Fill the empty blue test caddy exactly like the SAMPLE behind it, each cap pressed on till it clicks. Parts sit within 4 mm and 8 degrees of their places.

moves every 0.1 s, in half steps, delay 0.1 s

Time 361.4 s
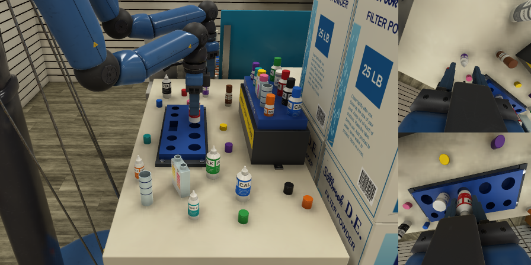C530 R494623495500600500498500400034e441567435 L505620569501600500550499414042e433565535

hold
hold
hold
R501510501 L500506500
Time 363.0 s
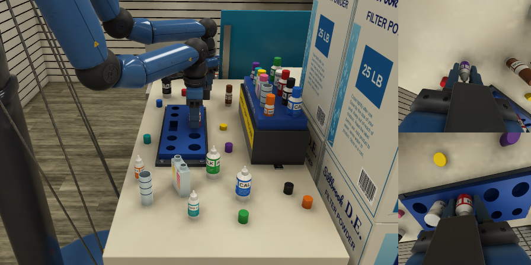C530 R495633495500600500498500400043e442567436 L505635570500600501550501414024e433564536

R500498500 L499498499499502501500
R500490500 L495488493500504500500
R500478500 L489474482501508499500
R497452500 L472456456500520500500
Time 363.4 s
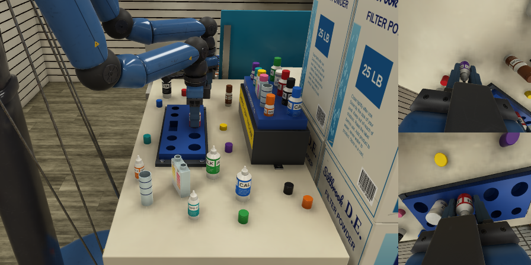C530 R495631495500600500498500400043e442567436 L504632568500600501547500412023e431565534

R497428500 L454444431500532500500
R499424499 L440458411500540500500
R500436494500502500500 L433480398499546501500
R498460482500510500500 L431494394499550501500
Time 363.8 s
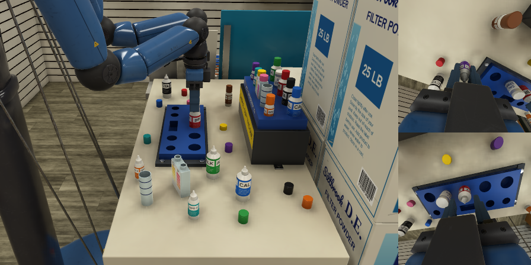C530 R495616495500600500498500400043e441567436 L492623549501600501520501402023e415570525

R495482463500518500505 L434498397499548501500
R493496434500530500500 L443500411499542501500
R488500406499542501500 L454502429499534501500
R486500390499548501500 L469502453499522501500
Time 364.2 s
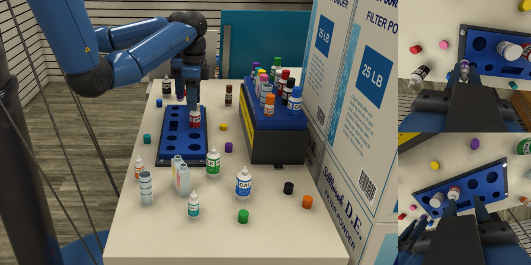C530 R493614484500600500480500402044e438569430 L480623532500600501491501400023e403571521

R486500385500552500500 L485500475499510501500
R487502383499554499500
R489502382499554499500
R489500382500554500500
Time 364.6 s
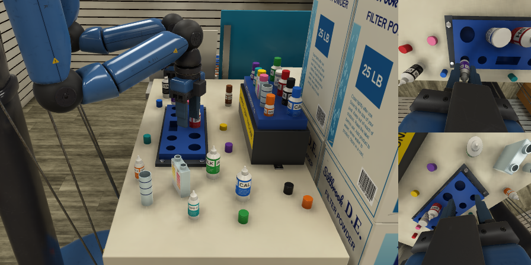C530 R490614455501600501439501421048e422571415 L477623527500600500484500401023e398571520

R486500385499554501500 L500500500
R486502390497550500500
R490504401497544500500
R492512428497534500500
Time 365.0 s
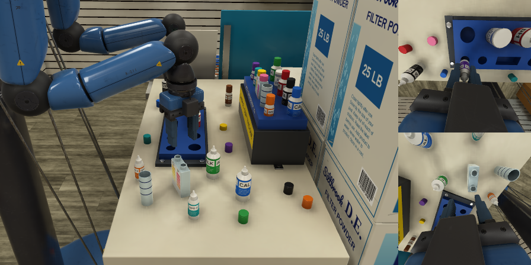C530 R487614431500600501414500450048e411571412 L477623527500600500484500401023e398571520

R496522456499522499500
R499518477
R501506493
R501502499
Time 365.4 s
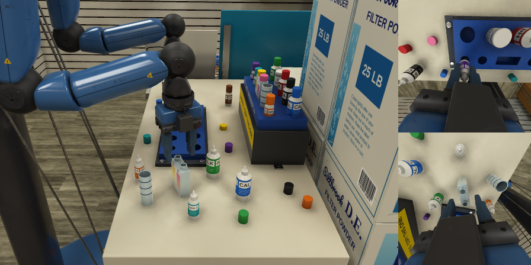C530 R486617425500600500409501458048e408570413 L477623527500600500484500401023e398571520

hold
R500500500500502500500
R500498500
hold
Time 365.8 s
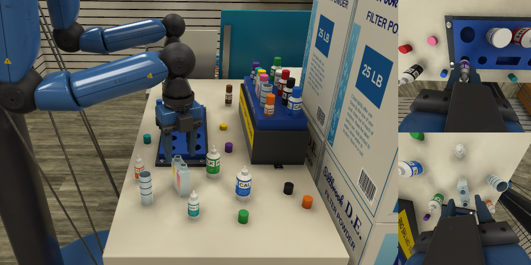C530 R486617424500600500409500459048e408570413 L477623527500600500484500401023e398571520

hold
hold
R500508500 L501512499
R500520500 L503524497
R500540500499502501500 L501526499
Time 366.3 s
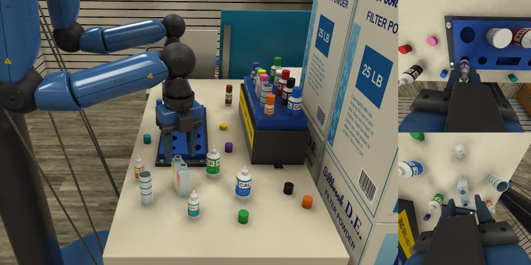C530 R487618424501600500409501459048e408570413 L478625527499600500484500401023e398571520

R503558500 L500524500
R503564500 L500526500
R500556500 L500526500
R497536500 L500520500
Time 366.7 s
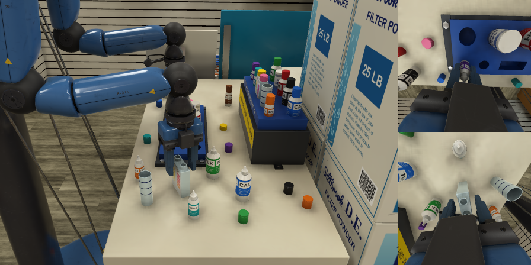C530 R487631424499600500408499460048e408570413 L478631526500600500484500401023e398571520

R499516499501500499460 L500512500501502499510
R500506500501500499460 L500506500
R500502500500500500460 L499504501500500500500
hold
